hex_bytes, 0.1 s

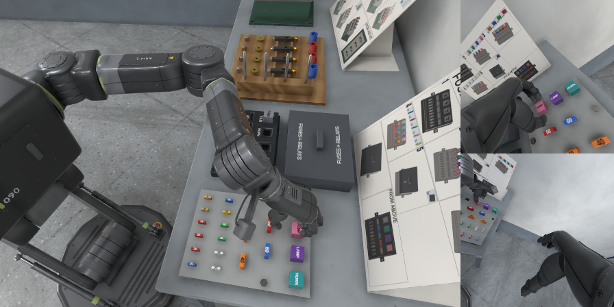R -283 334 26, 0 100 0, 90 0 -43, 96, tips 15 -12 123, 21 106 124, 4 106 125, -13 107 122, -28 104 102. L 92 581 230, -2 100 0, -98 -2 17, 37, tips 15 -21 124, 24 -73 125, 7 -73 125, -10 -40 66, -21 -39 59. Base. Camera 655, -5 81 59, 100 6 0

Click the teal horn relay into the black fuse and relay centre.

80080080080080080000080080080080080080080080080080080080080080080091D7C581C8008008009D0800800800800800800800800800800800800800800800800800800
